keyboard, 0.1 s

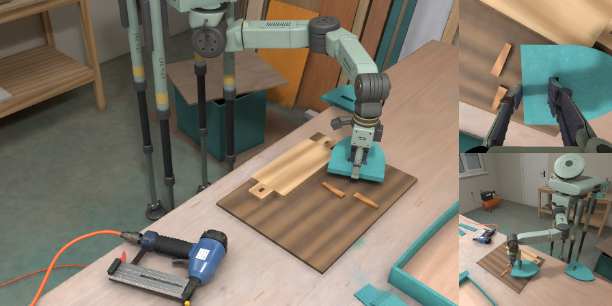R 345 827 1059, 0 100 0, 30 0 95, 44. Base. Camera 884, 0 59 80, 100 0 0

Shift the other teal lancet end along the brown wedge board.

> d2 w4 e4 x10
